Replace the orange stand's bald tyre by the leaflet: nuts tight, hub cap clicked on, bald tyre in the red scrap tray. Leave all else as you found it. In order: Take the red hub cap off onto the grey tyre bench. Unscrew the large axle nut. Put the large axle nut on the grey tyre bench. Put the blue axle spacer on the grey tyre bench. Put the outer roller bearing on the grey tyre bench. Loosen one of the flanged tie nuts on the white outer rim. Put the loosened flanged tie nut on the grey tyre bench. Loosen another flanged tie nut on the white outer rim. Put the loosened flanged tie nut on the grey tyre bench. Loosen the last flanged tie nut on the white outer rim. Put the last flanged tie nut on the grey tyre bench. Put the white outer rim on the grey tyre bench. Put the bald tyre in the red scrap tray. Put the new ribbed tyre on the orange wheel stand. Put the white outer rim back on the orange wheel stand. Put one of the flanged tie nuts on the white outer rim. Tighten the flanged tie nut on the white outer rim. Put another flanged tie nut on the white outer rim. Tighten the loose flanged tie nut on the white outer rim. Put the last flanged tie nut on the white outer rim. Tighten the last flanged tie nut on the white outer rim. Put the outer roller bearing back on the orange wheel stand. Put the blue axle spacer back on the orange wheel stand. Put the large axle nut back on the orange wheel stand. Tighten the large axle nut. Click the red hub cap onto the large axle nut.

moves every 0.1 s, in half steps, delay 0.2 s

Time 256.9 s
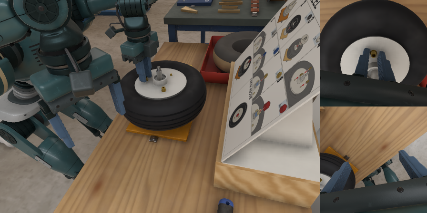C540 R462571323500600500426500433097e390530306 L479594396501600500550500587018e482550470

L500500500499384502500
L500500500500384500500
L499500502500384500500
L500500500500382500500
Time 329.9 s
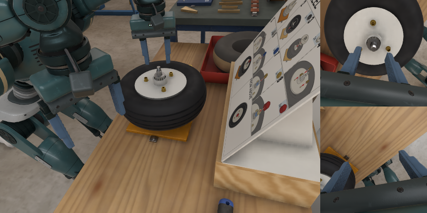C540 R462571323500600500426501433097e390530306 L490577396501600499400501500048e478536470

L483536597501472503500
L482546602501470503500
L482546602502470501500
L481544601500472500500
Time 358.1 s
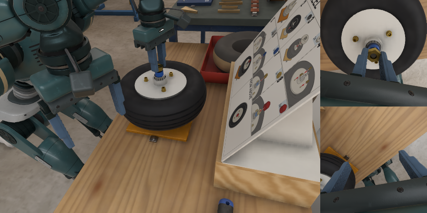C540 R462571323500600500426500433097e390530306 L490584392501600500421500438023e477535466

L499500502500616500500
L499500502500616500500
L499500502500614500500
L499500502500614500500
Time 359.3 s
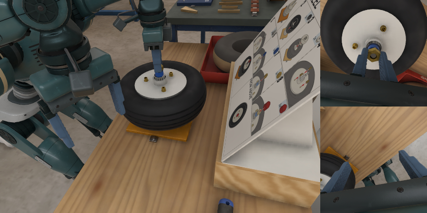C540 R462571323500600500426500433097e390530306 L490584393500600500525500597023e480543466

L500500500500522500500
L500500500500480500500
L500500500500452500500
L500500500500422500500
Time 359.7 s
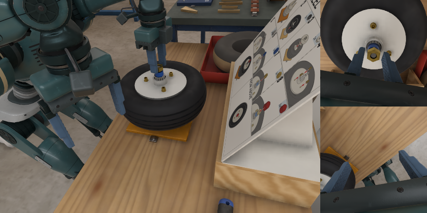C540 R462571323500600500426500433097e390530306 L490584393500600500548500588035e480544466

L500500500500398500500
L500500500500386500500
L500498500500384500500
L500500500500384500500
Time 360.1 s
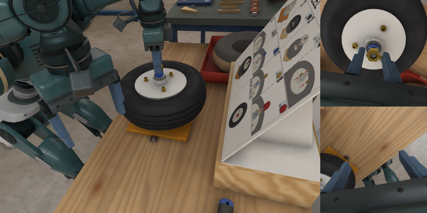C540 R462571323500600500426500433097e390530306 L490584393500600500494500600035e480543466

L500500500500384500500
L500500500500384500500e495480502
L500498500500384500500
L500500500500382500500
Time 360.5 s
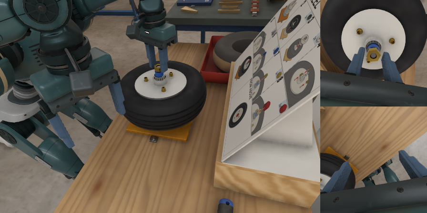C540 R462571323500600500426500433097e390530306 L490584393500600500416500554035e479540466

L500500500500384500500
L500500500500384500500
L500500500500384500500
L500500500500382500500
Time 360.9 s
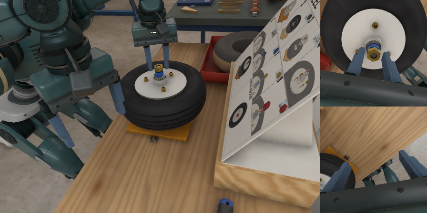C540 R462571323500600500426500433097e390530306 L490584393500600500404500474035e478537466

L500500500500384500500
L500500500500384500500
L500500500500384500500
L500500500500384500500
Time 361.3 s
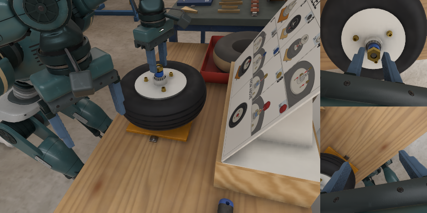C540 R462571323500600500426500433097e390530306 L490584393500600500446500416035e477535466

L500500500500384500500
L500500500500382500500
L500500500500384500500e488476498
L500500500500384500500
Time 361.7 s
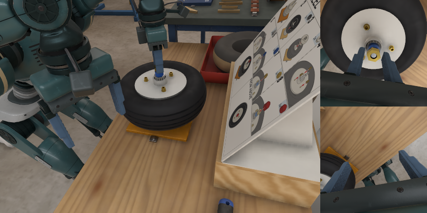C540 R462571323500600500426500433097e390530306 L490584393500600500536499407035e475531466

L500500500500384500500
L500500500500384500500
L500500500500390500465
L500500500499428502500
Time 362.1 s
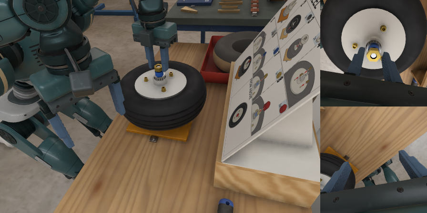C540 R462571323500600500426500433097e390530306 L490584393501600500589499455035e473527466

L500500500499472502500
hold
hold
hold
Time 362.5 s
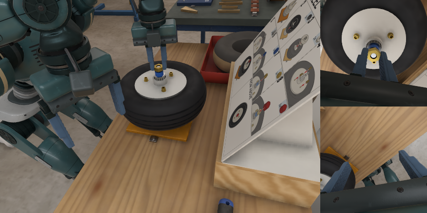C540 R462571323500600500426500433097e390530306 L490584392500600499600500496023e472524466

hold
L500500500500524500500
L500500500500550500500
L500500500500580500500
L500500500500602500500
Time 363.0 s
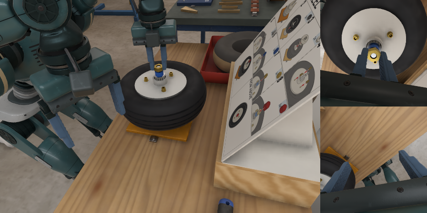C540 R462571323500600500426500433097e390530306 L490584392500600499598500479023e472525466

L500500500500614500500
L500500500500616500500
L500500500500616500500
L500500500498618499500e508512502
